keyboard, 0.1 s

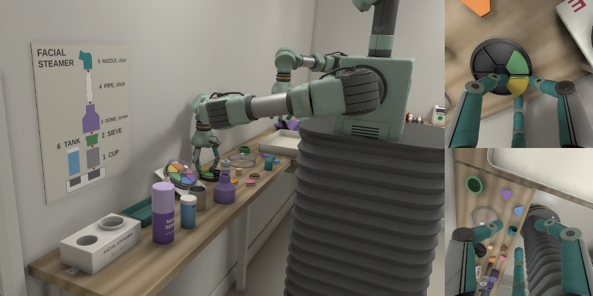R 252 303 1550, 0 100 0, 79 0 -62, 62, tips 0 -39 146, 34 19 146, -34 19 146. L -54 469 1347, 0 100 -1, -44 0 -90, 37, tips 0 26 146, 25 -14 147, -21 -13 147. Base. Camera 502, 1 28 96, 100 -4 0

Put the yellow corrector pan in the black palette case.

R> x1 L> f2 x15
